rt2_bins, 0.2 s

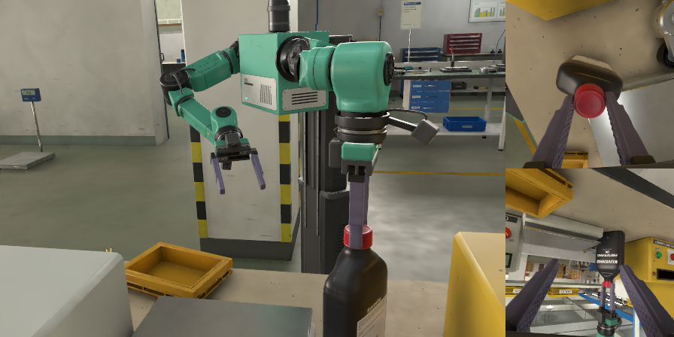R 311 290 183, 19 86 -47, -98 21 0, 80. L 296 677 227, 0 0 -100, 72 69 0, 39. Camera 664 1132 503, -39 -87 -29, -90 42 -4

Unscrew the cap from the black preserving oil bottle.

0 128 128 128 128 128 128 0 128 128 130 128 128 128 254
